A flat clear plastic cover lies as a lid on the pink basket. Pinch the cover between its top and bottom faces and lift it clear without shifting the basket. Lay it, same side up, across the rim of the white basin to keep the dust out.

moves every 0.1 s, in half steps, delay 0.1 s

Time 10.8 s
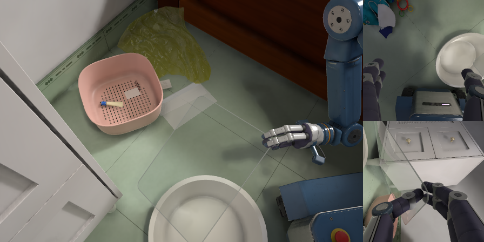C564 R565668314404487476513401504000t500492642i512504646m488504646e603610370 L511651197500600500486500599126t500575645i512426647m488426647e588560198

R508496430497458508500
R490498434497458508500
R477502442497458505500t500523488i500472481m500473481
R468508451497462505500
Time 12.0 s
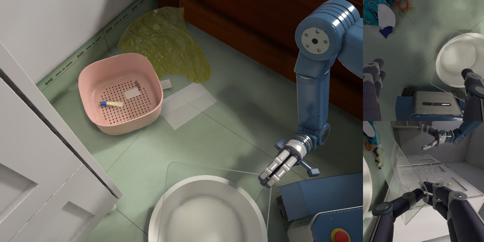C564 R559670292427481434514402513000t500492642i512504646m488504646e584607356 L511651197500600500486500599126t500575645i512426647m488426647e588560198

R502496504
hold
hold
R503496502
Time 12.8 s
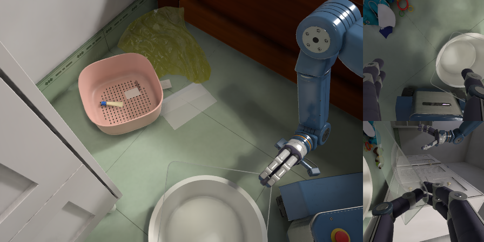C564 R559671293428480434514402514000t500492642i512504646m488504646e584607356 L511651197500600500486500599126t500575645i512426647m488426647e588560198

R483534503503482500500
R486558520507480493500
R494574537514482488500
R504582547518488485500
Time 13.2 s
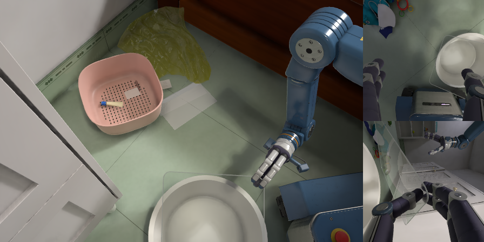C564 R556682296437488424508401510000t500492642i512504646m488504646e581610353 L511651197500600500486500599126t500575645i512426647m488426647e588560198

R509584546520492485500
R510590541521494483500
R509590533523496482500
R509592529524498483500
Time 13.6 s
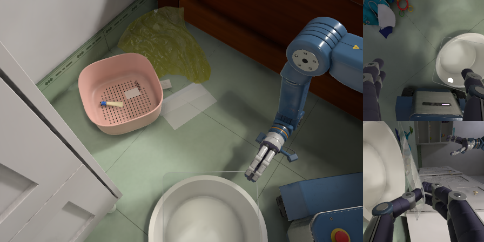C564 R558701304440506420496400495000t500491643i512502645m488503645e581618351 L511651197500600500486500599126t500575645i512426647m488426647e588560198

R509588519523500484500
R508582513520500485500
R505568506516500487500t500524487i500474481
R505556503514502490500
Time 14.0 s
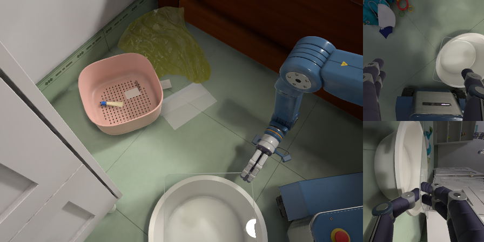C564 R559719307443523421486403482000t500489644i512502644m488502644e579626345 L511651197500600500486500599126t500575645i512426647m488426647e588560198

R503542502510502492500t500526486i500475482m500475483
R502526501506500495500
R500514500504500498500
hold
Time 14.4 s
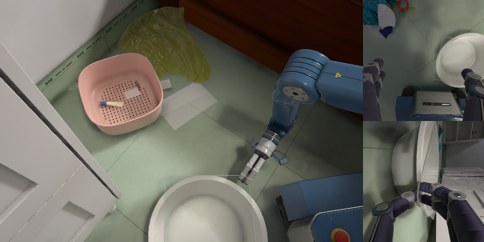C564 R559726308443529423483404477000t500489644i512501644m488501644e578630342 L511651197500600500486500599126t500575645i512426647m488426647e588560198

R503500500503500500500
hold
hold
R500496500501500498500t500515493i500487492m500487493
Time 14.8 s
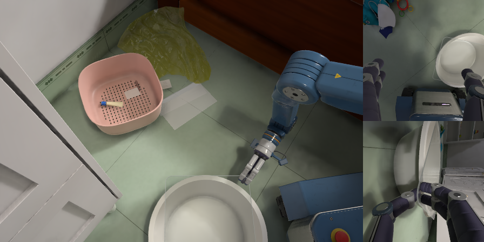C564 R560726308443530423482405476000t500489644i512501644m488501644e578630342 L511651197500600500486500599126t500575645i512426647m488426647e588560198

Rt500501500i500499500m500499500
Rt500498500i500502500m500502500
Rt500496500i500504500m500504500
Rt500490499i500515500m500515500
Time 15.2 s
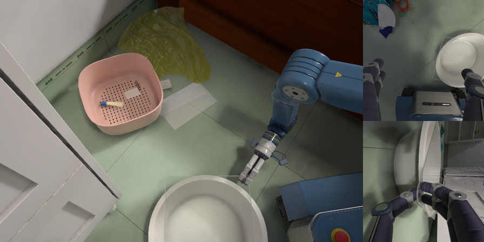C564 R559726308443530423482405476001t500485645i512503644m488504644e578630343 L511651197500600500486500599126t500575645i512426647m488426647e588560198

Rt500475500i500529502m500529502
Rt500474499m500526502
Rt500488500
Rt500499500
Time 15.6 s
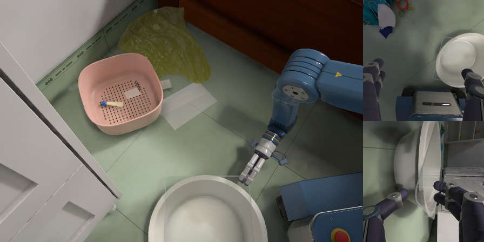C564 R559726308443530423482405476051t500461645i512530646m488530646e578630343 L511651197500600500486500599126t500575645i512426647m488426647e588560198

hold
Rm500502500
Rt500502500
R506500509500498500500i500501500
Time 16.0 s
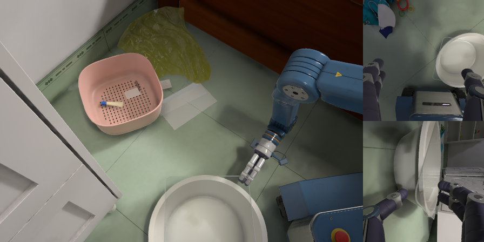C564 R559726308443530423482405476050t500465645i512532646m488532646e578630343 L511651197500600500486500599126t500575645i512426647m488426647e588560198

R515502528500494500500
R526496550500488500500
R538484571500482500500
R541462578500480500500
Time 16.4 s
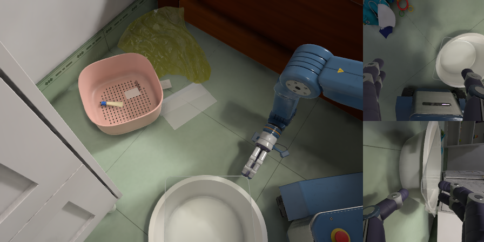C564 R564725317450530419484405474050t500466645i512533646m488533646e583629349 L511651197500600500486500599126t500575645i512426647m488426647e588560198

R537436572500482500500
R527422553500484500500
R517426531500488500500
R509446516500492500500
